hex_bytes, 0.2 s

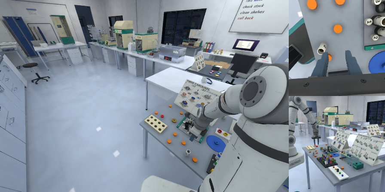R 323 601 345, 0 100 0, 74 0 67, 35. Base. Camera 746, 0 60 80, 100 0 0

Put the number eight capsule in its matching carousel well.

7626999597F280192BAE5800800800
